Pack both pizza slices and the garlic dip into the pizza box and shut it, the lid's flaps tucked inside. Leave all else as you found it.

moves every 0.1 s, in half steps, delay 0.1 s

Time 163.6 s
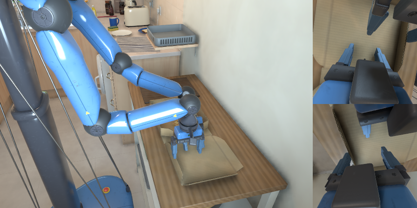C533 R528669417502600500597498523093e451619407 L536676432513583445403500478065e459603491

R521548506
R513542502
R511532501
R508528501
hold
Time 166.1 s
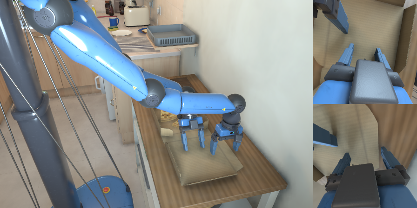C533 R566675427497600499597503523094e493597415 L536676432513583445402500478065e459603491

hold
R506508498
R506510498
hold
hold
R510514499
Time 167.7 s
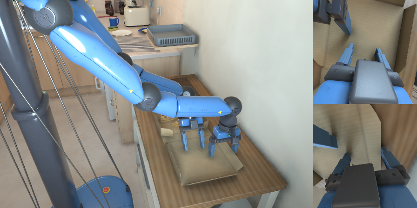C533 R565677426500600500597500523094e489600414 L536676432512583445402500478066e460602490

R486506493
R485502495
R485500495
R483498493
R483498493
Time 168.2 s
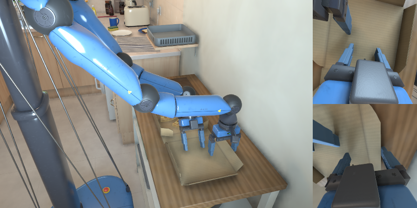C533 R564674426500600500597500523094e488602414 L536676432512583445402500478066e460602490

R481498493 L502542506
R476500491 L501542504
R486496493
R489498494 L497542503504500502500
R485502492
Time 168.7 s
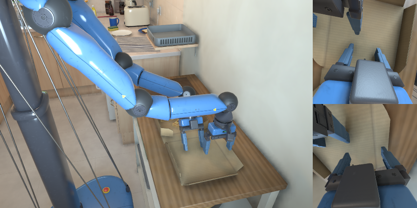C533 R558671424498600499597503523094e482606413 L536676432512583445402500478066e460602490

R479506492 L494542502
R476510491
R474514491 L494542502
R476520491
R482526492
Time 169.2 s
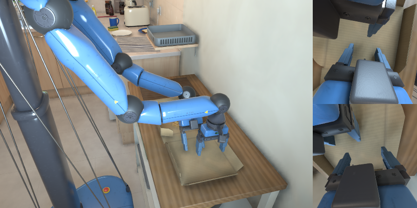C533 R549673423497600499597503523094e473611411 L536676432512583445402500478066e460602490

R489530494
R495530497
R500526497
R504522499
R507516499
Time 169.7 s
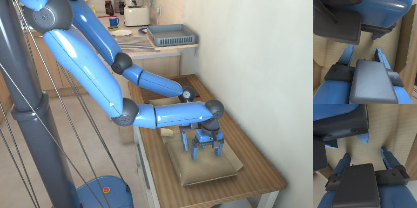C533 R546678422498600499597503523094e470612411 L536676432512583445402500478066e460602490

hold
hold
R506490498
R507462499
R521438503
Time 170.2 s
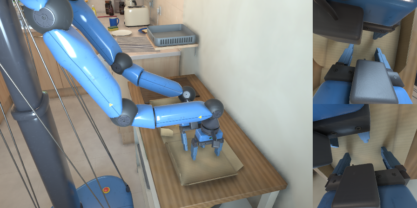C533 R546673422497600499597503523094e470613411 L536676432512583445402500478066e459602491

R538434507
R569460514
R591496521
R589528520
R569548514
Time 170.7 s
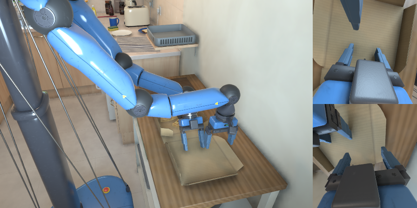C533 R563666426496600499597504523094e488601414 L536676432512583445402500478066e459603491

R538554507
R514552501
R504538499
R506520500
hold
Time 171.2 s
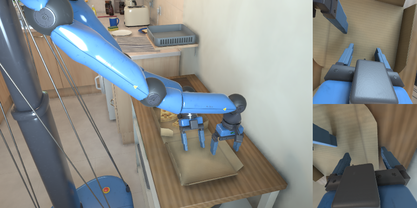C533 R567675427497600499597504523094e494596415 L536676432512583445402500478066e459602490

hold
hold
R506516498
R506524498
R504520499
R503514497
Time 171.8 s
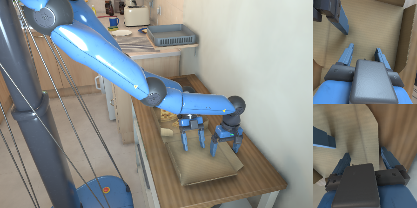C533 R566678427497600499597503523094e494595415 L536676432512583445402500478066e459602490

R497510497
R493508495 L497542503
R489508494 L501542504
R486508493 L504542505
hold
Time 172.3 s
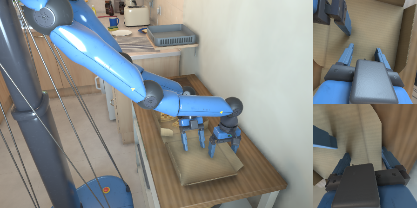C533 R565677426499600499597501523094e490600414 L536676432512583445402500478066e460602490

hold
R490514495
R489508494
R489504494
R489502494
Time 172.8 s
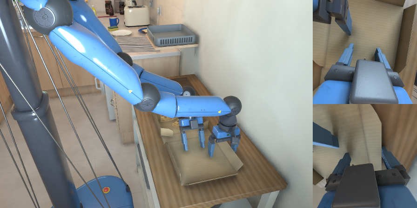C533 R564676426500600500597500523094e488601414 L536676432512583445402500478066e460602490

R489500494
R488498495
R486496493 L502542506
R483496493 L501542504
R482500492
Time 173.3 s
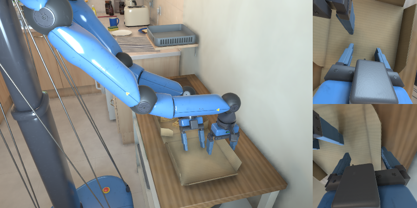C533 R561672425499600499597501523094e485604413 L536676432512583445402500478066e460602490

R478502490 L498542504
R472506490 L497542503
R469510490
R468516488 L494542502
R468520488
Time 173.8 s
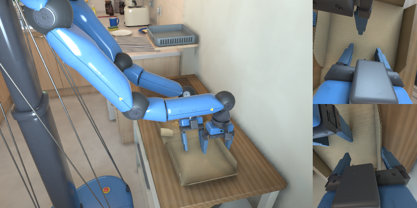C533 R555670424499600499597501523094e477609412 L536676432512583445402500478066e460602490

R468528488
R471534488
R478536490
R485536492
R493534495
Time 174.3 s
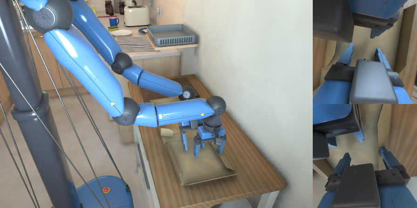C533 R548675422499600499597501523094e470613411 L536676432512583445402500478066e459602490

R497530497
hold
R499522496
hold
hold
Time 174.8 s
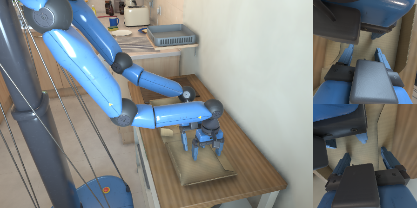C533 R547677422500600500597500523094e470613411 L536676432512583445402500478066e460602490

R496500495
R493474495498500510494
R489452496498500507500
R484444500500498503469 L491536502
R488464513500498500500 L493514504
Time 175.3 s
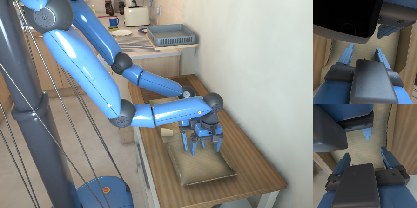C533 R543667422498600499597502523084e467614410 L536676432512583445402500478066e459603491

R494488527500500497460 L491488508
R499498538502500496470 L482462534
R500498545502500499470 L475442562502500499497
R500498551 L462446581
R504498553500500497484 L458456588500500500493
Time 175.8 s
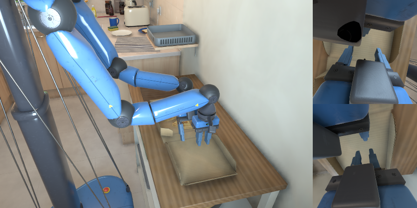C533 R543666432500600500597500523026e466614414 L531666444512584447402500478066e448611498

R508502552 L453472589
R510506550501500502489 L449484587498500501487
R514508549 L445492586
R515512548500500500500 L441496587500500500493
R516518545 L439496588
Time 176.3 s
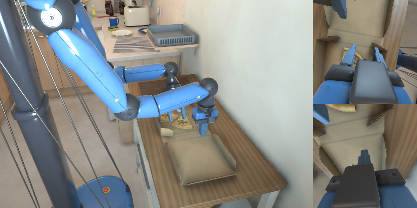C533 R547667446500600500597500523000e471611419 L517661468512584447403500478045e431619508

R516522542 L436496588501502502494
R516524536 L437498585
R516522531 L435500584500500500496
R510512518 L431504579
L430508572
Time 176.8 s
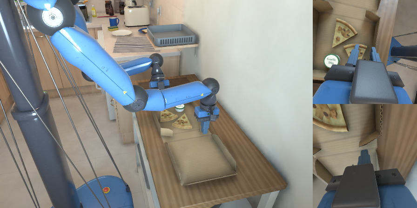C533 R551673455500600500597500523000e477606424 L500661492512584447403500478035e414621511

L441508557501498502500
R499500498 L455506540
L474504522
L491502511
hold
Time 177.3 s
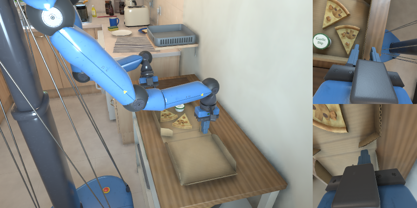C533 R551672455500600500597500523000e477607424 L490662502513584447403500477035e407622510

hold
hold
hold
hold
hold
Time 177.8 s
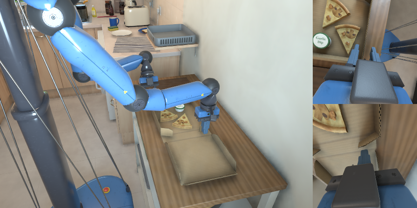C533 R551673455500600500597500523000e477607424 L490662502512584447403500477035e407622510

R498500501
R496496501
R494494500
hold
R498500501
hold
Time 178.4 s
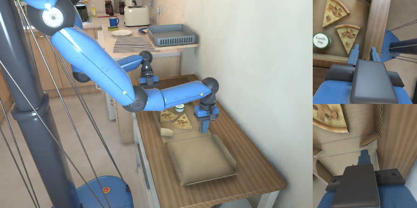C533 R550672455500600500597500523000e477607424 L490662502512584447403500477035e407622510

hold
L504518489
L504536478
L504540475
L507536478500502500500
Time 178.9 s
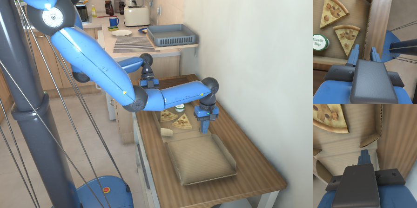C533 R550672455500600500597500523000e477607424 L491667499512584447403499477035e406622510

L505522488
hold
L498500501
L497500500500498500464
hold
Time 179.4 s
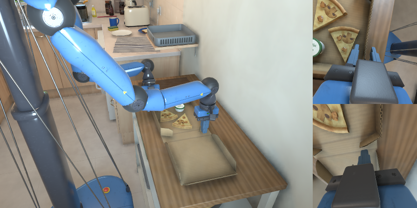C533 R550672455500600500597500523000e477607424 L491671496512584447403499478035e406622510

hold
hold
hold
hold
hold
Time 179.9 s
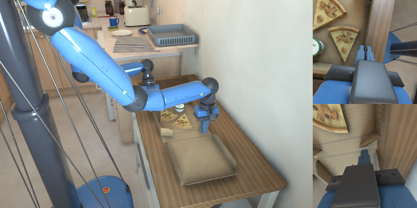C533 R550672455500600500597500523000e477607424 L491671496512584447403499477006e406622510

hold
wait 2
R495500515 L500502500
R492500531 L500504500
R490500540
R492500545
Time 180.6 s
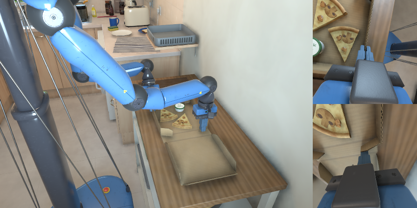C533 R549672461500600500597500523000e477606427 L491671496512584447403500477006e406622510

R493498549
R497498548
R503500548
R511500546
R517498538
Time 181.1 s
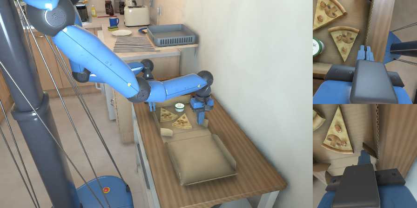C533 R549672474500600500597500523000e481601434 L491671496512584447403500477006e406622510

R519498531
R513500518
R501500504
R479500492 L500506500
R455500479
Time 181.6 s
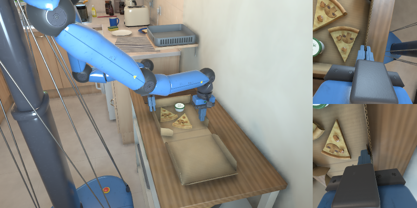C533 R550672477500600500597500523000e482599436 L491671496512584447403500477006e406622510

R433500460
R426502443
R432502426
R443502414
R445502413
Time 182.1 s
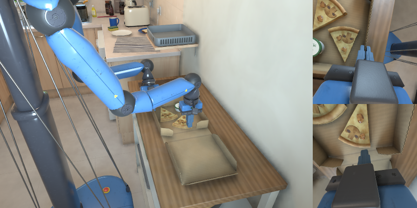C533 R532672461501600500597499523000e462615422 L491671496512584447403500477006e407622510

R440502420
R430502442
R425502470
R443502505
R466500538
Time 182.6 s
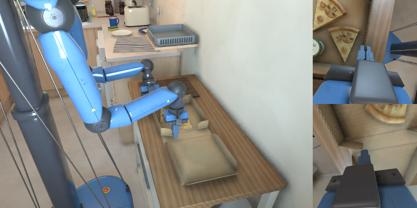C533 R514672450501600500597499523000e444620412 L491671496512584447403500477006e407622510

R480500553
R481502554
R477500550
R470498545
R464500535
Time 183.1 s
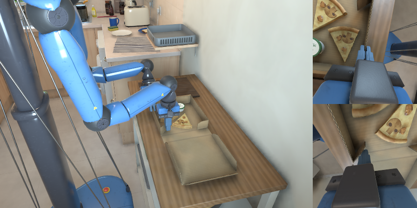C533 R507672463501600500597499523000e444620415 L491671496512584447403500477006e406622510

R465500523
R478500511
hold
hold
hold
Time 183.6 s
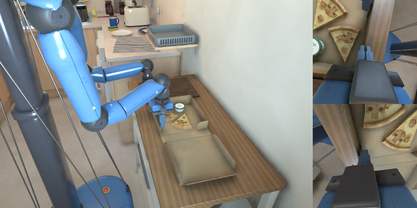C533 R503672466501600500597499523000e442620415 L491671496512584447403500477006e406622510

R506482500502500499500
R514464498503500492500
R515464490506500479500
R508474479506500471500
R496482471508500466500
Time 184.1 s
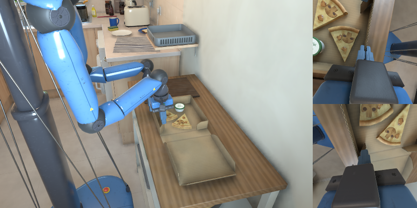C533 R505665464515599503596485523000e437621410 L491671496512584447403500477006e406622510

R487490467509500465500
R477496462509500465500
R471500459508502466500
R474504456508500466500
R482508455509500465500
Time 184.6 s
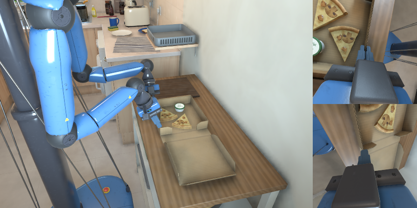C533 R498663453546588511586453520000e417619390 L491671496512584447403500477006e407622510

R493514453508500464500
R503518452508500464500
R509522450509500465500
R515526447509500465500
R517528447508500466500
